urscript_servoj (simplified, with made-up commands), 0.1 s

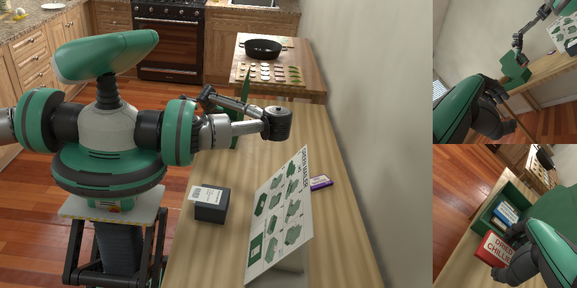R joints 91 70 -92 125 51 -74 66, 472 -252 144, -6 -9 -99, 99 -12 -5, 49, tips 16 13 124, 20 77 125, 5 77 125, -12 77 122, -27 74 109. L joints 99 120 -116 111 164 -69 -108, 288 358 167, 27 -59 -76, -31 69 -65, 39, tips 15 -20 124, 21 -74 125, 4 -74 125, -13 -74 121, -27 -77 110. Torso joints 269. Base. Camera -782 -350 935, 82 4 -57, 9 -99 5
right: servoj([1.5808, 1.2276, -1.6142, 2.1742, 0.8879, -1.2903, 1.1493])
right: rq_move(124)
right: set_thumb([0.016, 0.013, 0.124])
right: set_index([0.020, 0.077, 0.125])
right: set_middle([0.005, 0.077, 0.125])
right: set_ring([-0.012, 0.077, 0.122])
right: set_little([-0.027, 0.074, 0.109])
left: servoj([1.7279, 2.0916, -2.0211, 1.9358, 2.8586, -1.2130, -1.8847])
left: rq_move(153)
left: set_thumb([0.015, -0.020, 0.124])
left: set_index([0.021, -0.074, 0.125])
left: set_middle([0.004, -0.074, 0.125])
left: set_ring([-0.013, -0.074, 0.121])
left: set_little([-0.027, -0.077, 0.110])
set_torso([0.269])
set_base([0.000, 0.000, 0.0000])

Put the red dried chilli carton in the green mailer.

right: servoj([1.6051, 1.1494, -1.6116, 1.9999, 0.9263, -1.2361, 1.0648])
right: rq_move(163)
right: set_thumb([0.015, 0.030, 0.122])
right: set_index([0.020, 0.067, 0.124])
right: set_middle([0.005, 0.072, 0.124])
right: set_ring([-0.013, 0.075, 0.121])
left: servoj([1.7285, 2.0862, -2.0310, 1.9305, 2.8597, -1.2110, -1.8919])
left: rq_move(152)
left: set_thumb([0.015, -0.021, 0.124])
left: set_little([-0.027, -0.076, 0.110])
set_torso([0.271])
set_base([0.000, 0.000, -0.0003])
